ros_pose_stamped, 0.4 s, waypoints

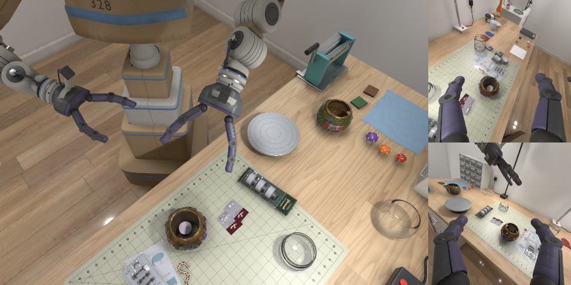R 537 78 303, 28 93 -25, 95 -23 23, 118, tips 0 -68 146, 0 67 147. L 635 280 329, 74 -39 -55, -27 -92 29, 126, tips 0 75 146, 0 -74 147. Camera 936 324 836, -54 -2 -84, -3 100 0
right_pose: {position: {x: 0.5368, y: 0.0781, z: 0.3030}, orientation: {x: -0.574, y: -0.543, z: -0.533, w: 0.302}}
right_gripper: {position: 0.1182}
right_thumb: {thumb_x: 0.0000, thumb_y: -0.0679, thumb_z: 0.1464}
right_index: {index_x: 0.0000, index_y: 0.0669, index_z: 0.1468}
left_pose: {position: {x: 0.6352, y: 0.2804, z: 0.3293}, orientation: {x: 0.877, y: -0.060, z: 0.435, w: 0.194}}
left_gripper: {position: 0.1261}
left_thumb: {thumb_x: 0.0000, thumb_y: 0.0746, thumb_z: 0.1460}
left_index: {index_x: 0.0000, index_y: -0.0741, index_z: 0.1465}

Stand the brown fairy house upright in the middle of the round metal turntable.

right_pose: {position: {x: 0.5369, y: 0.0779, z: 0.2595}, orientation: {x: -0.574, y: -0.543, z: -0.533, w: 0.302}}
right_gripper: {position: 0.1184}
right_index: {index_x: 0.0000, index_y: 0.0672, index_z: 0.1467}
left_pose: {position: {x: 0.6350, y: 0.2805, z: 0.2855}, orientation: {x: 0.877, y: -0.060, z: 0.435, w: 0.194}}
